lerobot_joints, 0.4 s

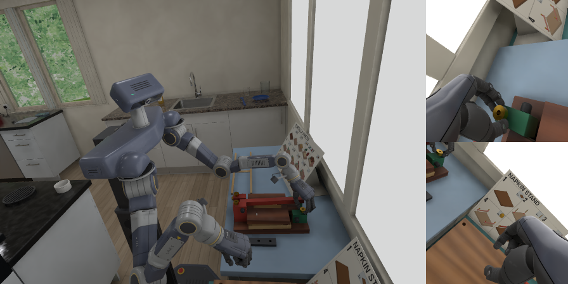R joints 73 45 -41 115 55 -105 -6, 414 -359 242, 0 0 -100, 99 17 0, 18, tips 15 24 125, 16 69 125, 7 44 74, -10 40 66, -22 39 59. L joints -9 56 -5 43 23 -67 -33, 677 23 99, 0 1 -100, -73 68 0, 19, tips 16 -30 124, 24 -65 125, 6 -64 125, -10 -40 61, -21 -39 55. Torso joints 658. Base. Camera 487 -846 887, -18 88 -43, 98 13 -13
{"right_j1.pos": 73.1, "right_j2.pos": 45.3, "right_j3.pos": -40.9, "right_j4.pos": 115.3, "right_j5.pos": 54.7, "right_j6.pos": -105.0, "right_j7.pos": -6.4, "right_grip.pos": 19, "right_thumb_x.pos": 15.0, "right_thumb_y.pos": 23.6, "right_thumb_z.pos": 124.8, "right_index_x.pos": 15.6, "right_index_y.pos": 69.1, "right_index_z.pos": 125.4, "right_middle_x.pos": 6.6, "right_middle_y.pos": 43.7, "right_middle_z.pos": 73.8, "right_ring_x.pos": -9.9, "right_ring_y.pos": 40.0, "right_ring_z.pos": 65.7, "right_little_x.pos": -21.6, "right_little_y.pos": 39.1, "right_little_z.pos": 59.0, "left_j1.pos": -8.8, "left_j2.pos": 55.6, "left_j3.pos": -5.3, "left_j4.pos": 43.3, "left_j5.pos": 23.4, "left_j6.pos": -66.8, "left_j7.pos": -33.1, "left_grip.pos": 20, "left_thumb_x.pos": 16.0, "left_thumb_y.pos": -30.4, "left_thumb_z.pos": 123.9, "left_index_x.pos": 23.6, "left_index_y.pos": -65.5, "left_index_z.pos": 125.5, "left_middle_x.pos": 6.3, "left_middle_y.pos": -64.1, "left_middle_z.pos": 125.1, "left_ring_x.pos": -9.9, "left_ring_y.pos": -39.8, "left_ring_z.pos": 60.8, "left_little_x.pos": -21.2, "left_little_y.pos": -39.5, "left_little_z.pos": 54.6, "t1.pos": 657.9, "forward.pos": 0.0, "left.pos": 0.0, "turn_left.pos": 0.0}

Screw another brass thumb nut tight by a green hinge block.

{"right_j1.pos": 73.1, "right_j2.pos": 45.3, "right_j3.pos": -40.9, "right_j4.pos": 115.4, "right_j5.pos": 54.7, "right_j6.pos": -105.1, "right_j7.pos": -6.3, "right_grip.pos": 18, "right_thumb_x.pos": 15.2, "right_thumb_y.pos": 22.8, "right_thumb_z.pos": 124.8, "right_index_x.pos": 15.5, "right_index_y.pos": 69.0, "right_index_z.pos": 125.4, "right_middle_x.pos": 6.5, "right_middle_y.pos": 43.9, "right_middle_z.pos": 73.9, "right_ring_x.pos": -9.9, "right_ring_y.pos": 39.9, "right_ring_z.pos": 65.7, "right_little_x.pos": -21.4, "right_little_y.pos": 39.1, "right_little_z.pos": 59.0, "left_j1.pos": -7.1, "left_j2.pos": 61.3, "left_j3.pos": -4.4, "left_j4.pos": 32.9, "left_j5.pos": 33.1, "left_j6.pos": -69.9, "left_j7.pos": -53.1, "left_grip.pos": 26, "left_thumb_x.pos": 16.6, "left_thumb_y.pos": -28.8, "left_thumb_z.pos": 124.0, "left_index_x.pos": 23.6, "left_index_y.pos": -68.5, "left_index_z.pos": 125.5, "left_middle_x.pos": 6.3, "left_middle_y.pos": -66.6, "left_middle_z.pos": 125.1, "left_ring_x.pos": -10.0, "left_ring_y.pos": -39.9, "left_ring_z.pos": 62.2, "left_little_x.pos": -20.8, "left_little_y.pos": -39.5, "left_little_z.pos": 56.0, "t1.pos": 657.9, "forward.pos": 0.0, "left.pos": 0.0, "turn_left.pos": 0.0}
